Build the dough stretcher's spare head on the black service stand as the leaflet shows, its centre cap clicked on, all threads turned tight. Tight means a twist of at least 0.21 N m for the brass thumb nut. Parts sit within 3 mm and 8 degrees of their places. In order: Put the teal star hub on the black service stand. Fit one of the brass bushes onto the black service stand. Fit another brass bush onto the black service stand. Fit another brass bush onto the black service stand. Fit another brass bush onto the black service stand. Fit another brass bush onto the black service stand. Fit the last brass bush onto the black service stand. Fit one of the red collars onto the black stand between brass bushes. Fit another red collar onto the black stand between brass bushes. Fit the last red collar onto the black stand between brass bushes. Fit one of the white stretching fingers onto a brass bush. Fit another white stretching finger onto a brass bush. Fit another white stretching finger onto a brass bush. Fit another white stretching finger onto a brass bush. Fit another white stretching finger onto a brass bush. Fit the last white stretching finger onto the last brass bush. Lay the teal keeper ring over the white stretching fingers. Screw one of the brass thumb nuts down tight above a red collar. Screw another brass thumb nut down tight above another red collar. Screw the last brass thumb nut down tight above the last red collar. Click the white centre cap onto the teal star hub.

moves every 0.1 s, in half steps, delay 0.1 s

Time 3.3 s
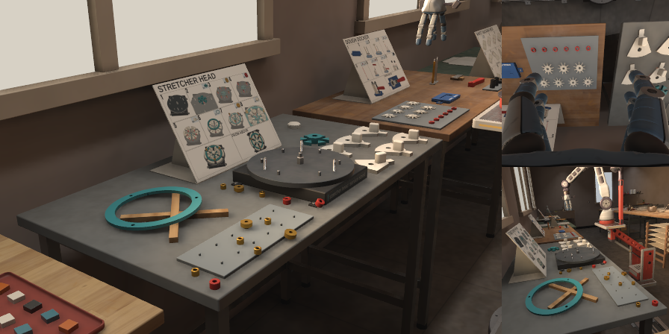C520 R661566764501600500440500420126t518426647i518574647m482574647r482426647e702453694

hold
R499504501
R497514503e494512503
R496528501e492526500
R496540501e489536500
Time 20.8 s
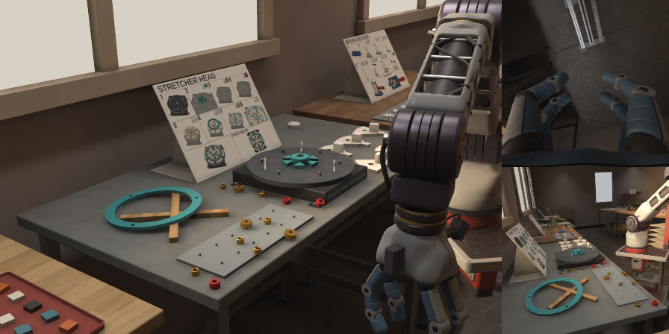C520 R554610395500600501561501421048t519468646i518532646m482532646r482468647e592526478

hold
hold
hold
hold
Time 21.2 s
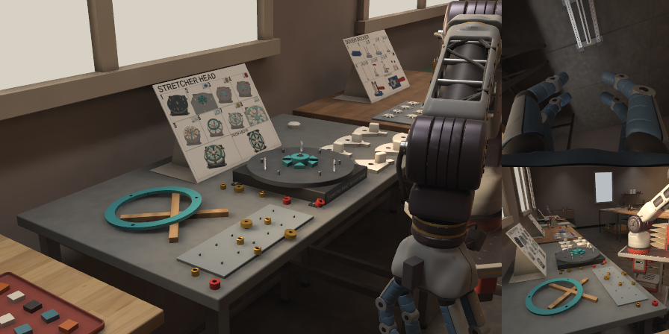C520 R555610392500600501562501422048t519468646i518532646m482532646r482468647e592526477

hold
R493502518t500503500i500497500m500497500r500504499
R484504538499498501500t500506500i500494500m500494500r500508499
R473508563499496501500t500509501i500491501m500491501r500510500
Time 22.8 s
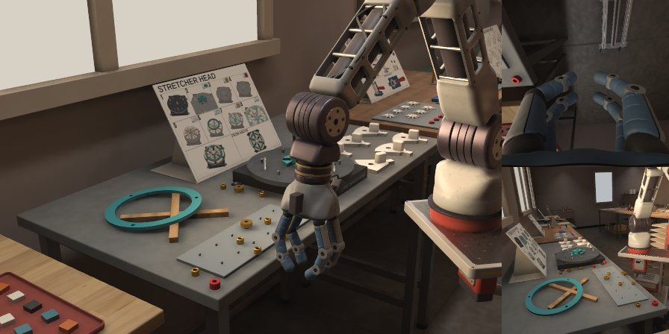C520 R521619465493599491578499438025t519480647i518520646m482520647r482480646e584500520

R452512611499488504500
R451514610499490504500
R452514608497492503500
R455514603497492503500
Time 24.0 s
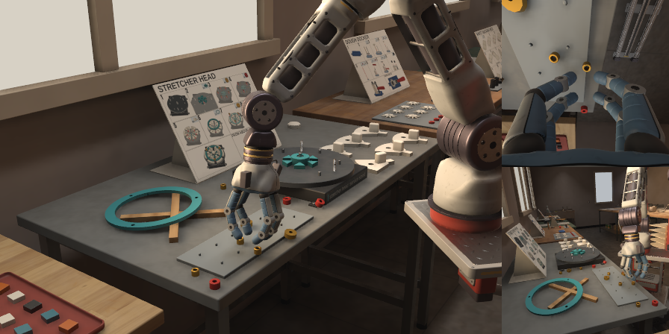C520 R501628508491599486586500448025t519480647i518520646m482520647r482480646e573501538

hold
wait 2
R503514497
R504526496
R503532497499498501500
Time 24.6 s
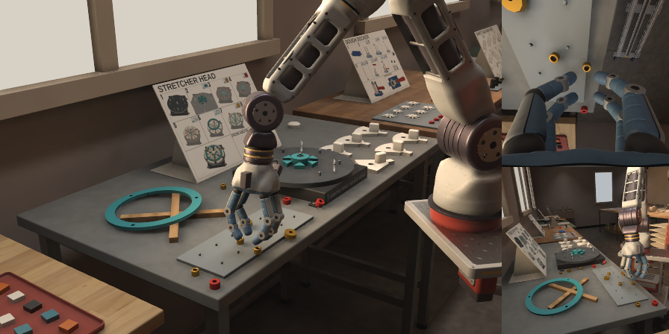C520 R501629508491599486586500448025t519480647i518520646m482520647r482480646e572502538

R501530499
R500526500500500500500
R500518500
R500508500
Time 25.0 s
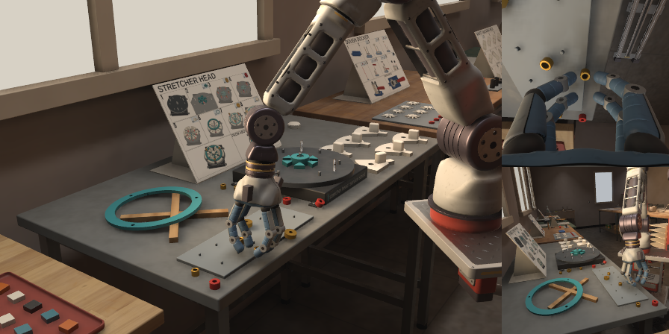C520 R501636508491598485586500449025t519480647i518520646m482520647r482480646e568504536

hold
hold
Rt500502500i500499500m500498500r500501500
Rt500505500i500495500m500495500r500505500
hold
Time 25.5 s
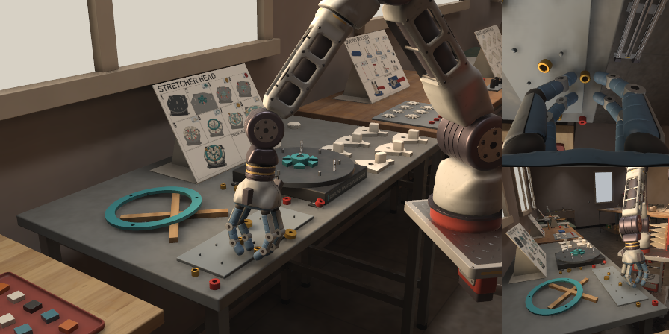C520 R501637508491598485586500449021t519482647i518519646m482518647r482481647e568504536

Rt500505500i500495500m500495500r500505500
Rt500505500i500495500m500495500r500505500
Rt500505500i500495500m500495500r500505500
Rt499499500i500500499m500495500r500505500
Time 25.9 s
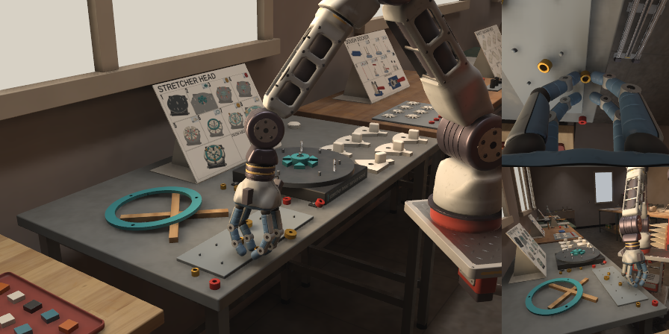C520 R501637508491598485586500449013t519487647i518515647m482512647r482487647e568504536

Ri500500499m500495500r500505500
Rt500499499m500495500r500505500
Rm500495500r500505500
Rt500503499i500498499m500498499r500502499
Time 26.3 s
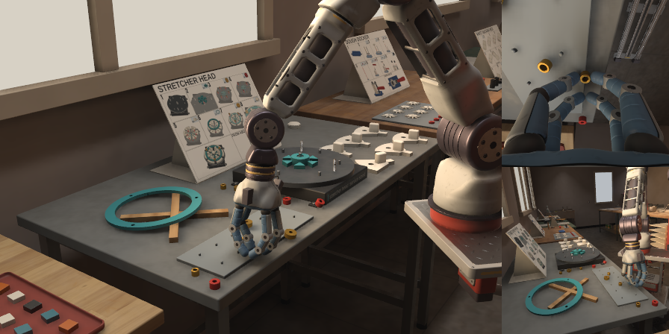C520 R501637508491598485586500449015t519485647i518516646m482507647r482493647e568504536

Rt500507498i500492497m500493496r500507496
Rt500510496i500487495m500488493r500512493
Rt500507498i500489497m500491496r500509496
Rm500491496
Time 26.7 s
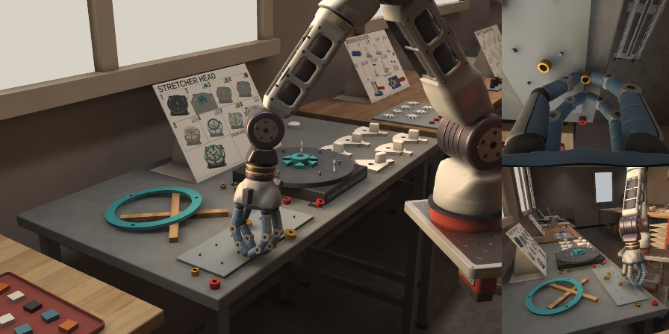C520 R501637508491598485586500449011t518487646i518514646m482505646r482494645e568504536

R500494500t500507497i500490496r500509496
R500490500
R500482500i500489496m500490496
R500478500t500508497i500489496r500510496
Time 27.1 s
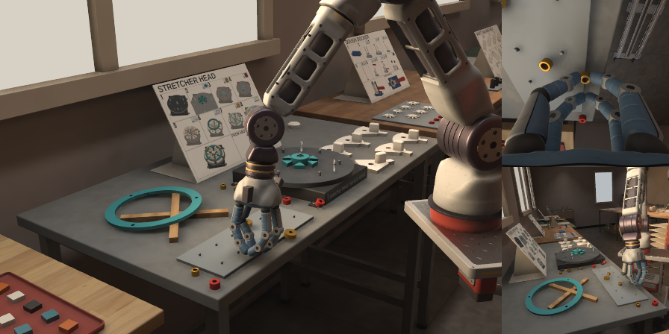C520 R501636508491598485586500449011t518487646i518514646m482506646r482494646e569504536

R500476500m500490495r500510495
R500480500
R500486500i500488495m500489495r500511495
hold
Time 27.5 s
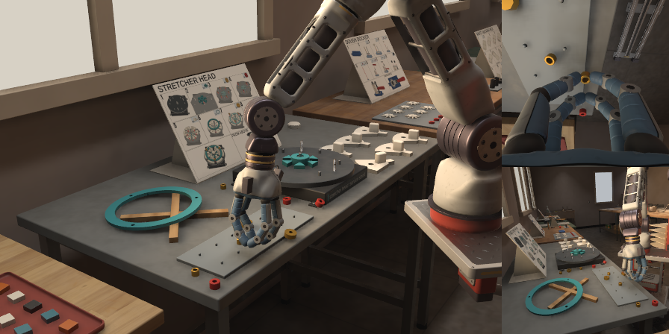C520 R501631508491598485586500449011t518487646i518514646m482505646r482494645e572502537

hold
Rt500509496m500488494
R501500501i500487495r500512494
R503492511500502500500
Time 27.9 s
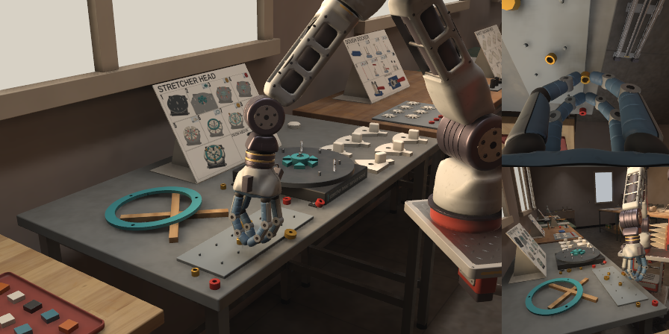C520 R501631508491598485586500449010t518488646i518514646m482505646r482494645e572502537

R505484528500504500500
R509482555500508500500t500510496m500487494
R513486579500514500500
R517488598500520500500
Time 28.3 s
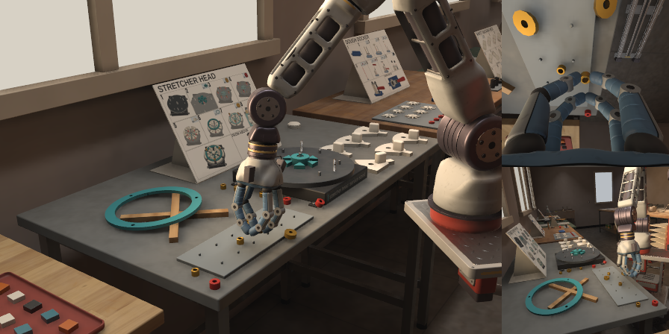C520 R503627519490598486582500443010t518488646i518514646m482505646r482494645e576499543

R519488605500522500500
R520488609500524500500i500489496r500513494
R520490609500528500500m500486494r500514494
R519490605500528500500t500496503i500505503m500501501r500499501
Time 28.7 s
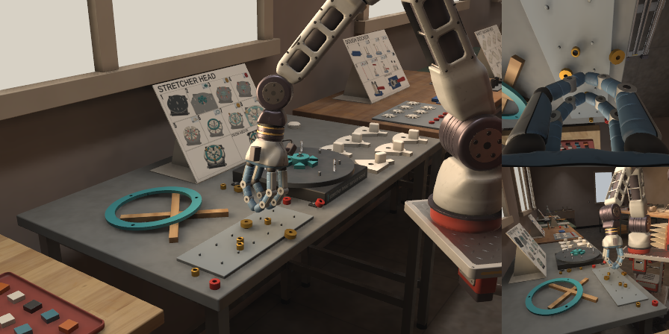C520 R507625543487598487570500429000t518494644i518506643m482505646r482494646e582495553

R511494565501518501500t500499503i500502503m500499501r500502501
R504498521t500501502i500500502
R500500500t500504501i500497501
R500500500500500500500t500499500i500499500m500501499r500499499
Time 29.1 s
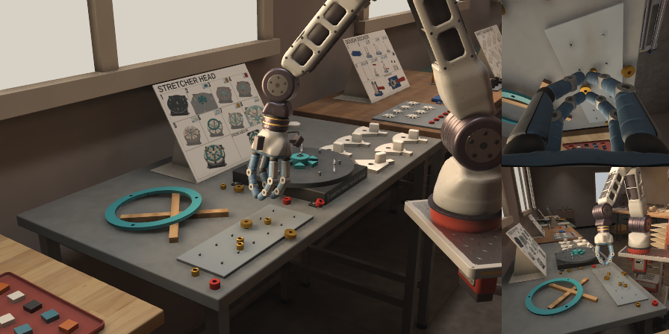C520 R508624552486598488564500424000t518493647i518508647m482507648r482493647e584494556

R499490496t500496500i500503500m500504499r500496499
R496472490t500492499i500507500m500508499r500492499
R485472464500492500500t500490500i500510500m500510500r500490500
R471486433500482500500t500491500i500510500m500510500r500490500
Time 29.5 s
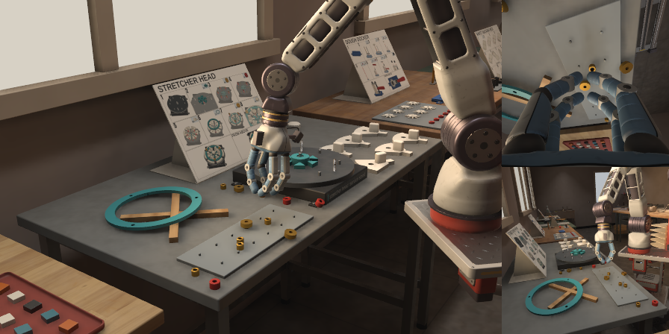C520 R507619548486598488566500425012t518485647i518513647m482514646r482486646e586493555

R460502411501472499500t500494500
R457512402501466499500
R458520403500464500500
R461520412500466500500
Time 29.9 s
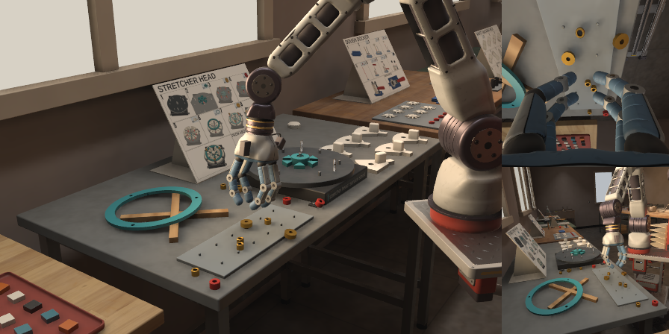C520 R498622528490598486582500443025t518480647i518520647m482520647r482480646e577498547

R465520425500472500500
R474522439500480500500
R482522459500488500500
R489522477
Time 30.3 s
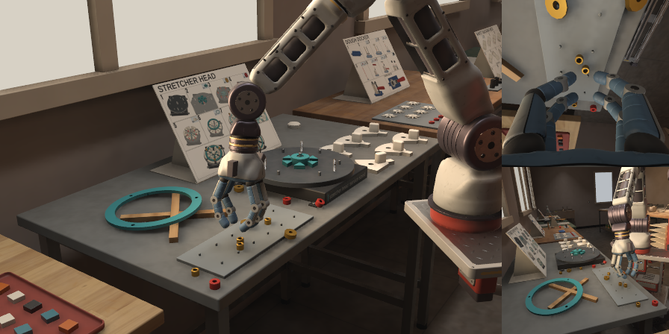C520 R493626514493599485590500457025t518480647i518520647m482520647r482480646e569503540

R496514490499498501500
hold
R500500500
hold
hold
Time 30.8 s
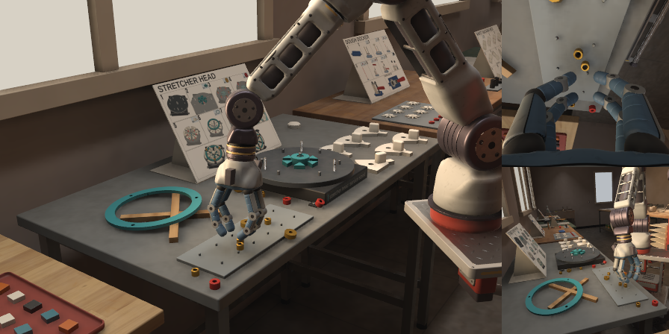C520 R492628513492599485591501458025t518480647i518520647m482520647r482480646e567504540

R501510501499500499500
R501524501
R500532500
R500532500
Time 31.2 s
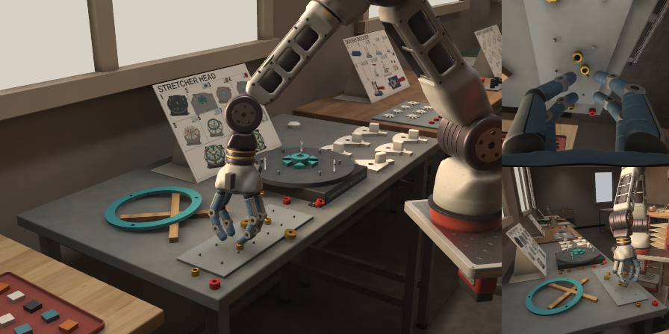C520 R492633513493598484591500458025t518480647i518520647m482520647r482480646e565506539

R500528500
R500520500
R500512500
hold
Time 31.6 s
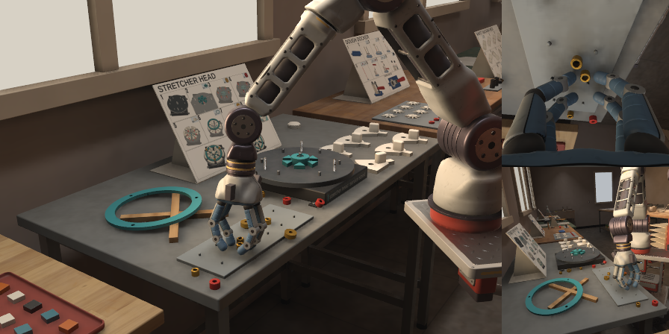C520 R492637513493598484591500458025t518480647i518520647m482520647r482480646e562508539

hold
Rt500503500i500498500m500498500r500502500
Rt500505500i500495500m500495500r500504500
Rt500505500r500504500
Rt500505500i500495500m500495500r500504500
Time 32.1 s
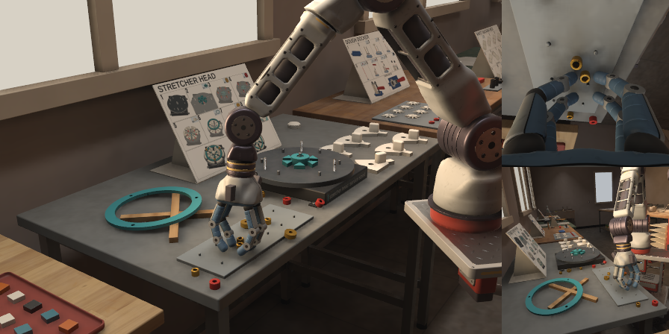C520 R492637513493598484591500458019t518483647i518518647m482517647r482482646e562508539

Rt500505500i500495500m500495500r500505500
Rt500505500i500495500m500495500
Rt500500499i500499500m500495500r500505500
Rt500499499m500495500r500505500
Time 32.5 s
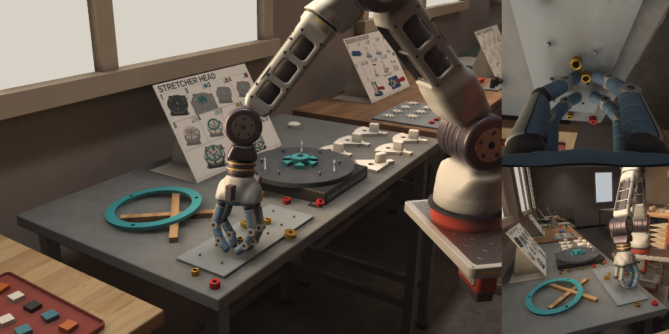C520 R492637513493598484591500458013t518487647i518516647m482512647r482487646e562508539

Rm500495500r500505500
Rm500495500r500505500
Rm500496500r500505500
Rt500503499i500493498m500496498r500504498
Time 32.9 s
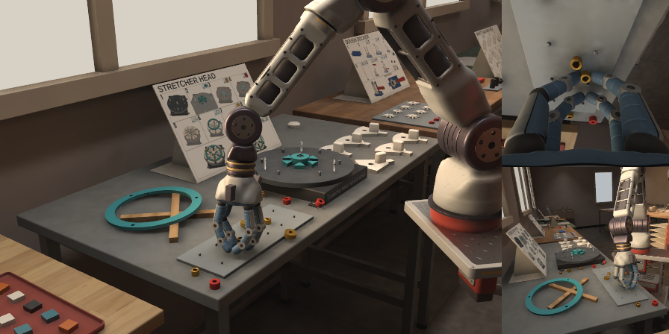C520 R492637513493598484591500458015t518486646i518516647m482507647r482492647e562508539

Rt500507498i500488496m500490495r500509495
Rt500510496i500483493m500486492r500513492
R500500500t500510496r500513493
R500494500i500486494r500512494
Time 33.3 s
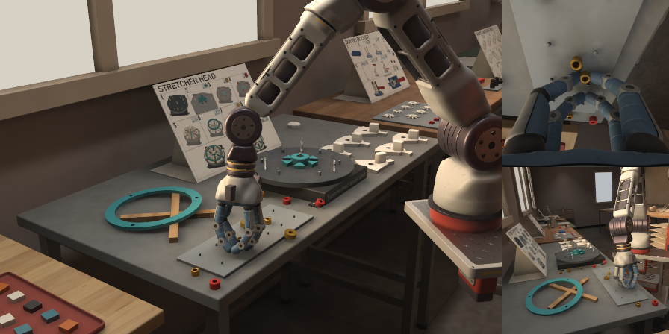C520 R492637513493598484591500458011t518487646i518513646m482505646r482494645e562508539

R500488500t500507498i500491497m500492497r500508497
R500480500t500505498i500494498m500495498r500505498
R500478500
R500476500
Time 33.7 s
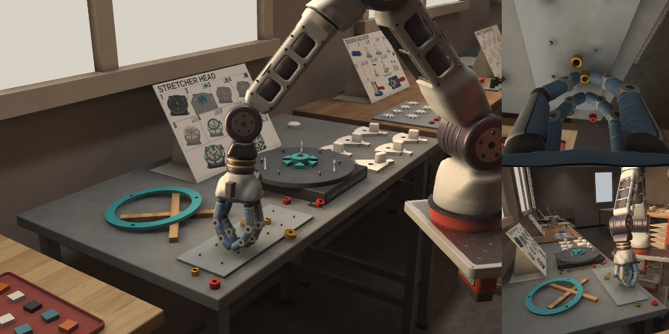C520 R492634513493598484591500458012t518487646i518514647m482505646r482493646e564506539

R500480500
R500488500
hold
hold
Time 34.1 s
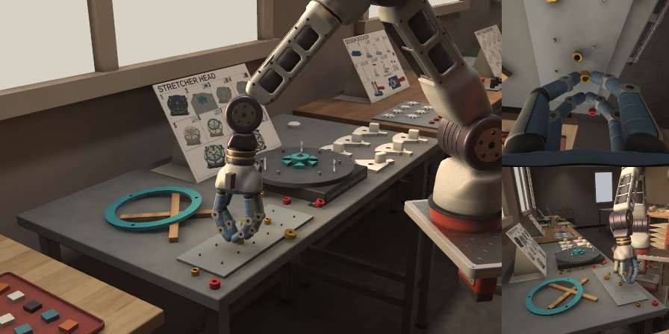C520 R492631513493598484591500458012t518487646i518514647m482505646r482493646e566505540

R504492516
R510482533500504500500
R518480561500512500500
R525484588500518500500
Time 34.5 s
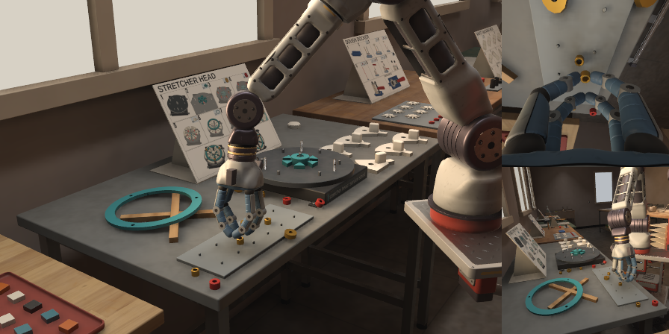C520 R494628518492598484590500455012t518487646i518514647m482506646r482493646e569503543

R530486608500522500500
R533486613499526499500i500492497m500493497r500507497
R533486613499530499500
R533488613500532500500t500506498i500490497m500492497r500508497
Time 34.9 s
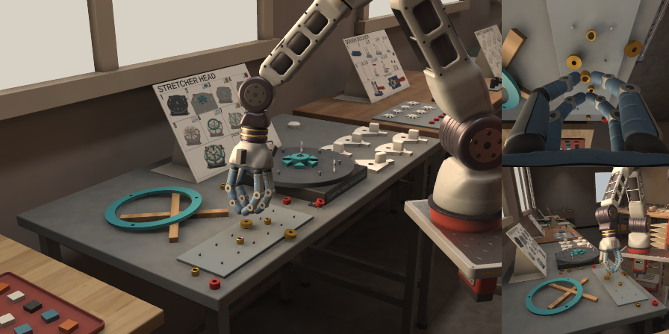C520 R500625541490598485580499440012t518487646i518514647m482505646r482493646e577498554

R533488613500532500500t500508497i500489496m500490495r500509496
R531488615500532500500i500487495m500489494r500511495
R533488616500532500500t500510496i500486494m500487494r500512494
R533486613500530500500i500485493m500486493r500514493
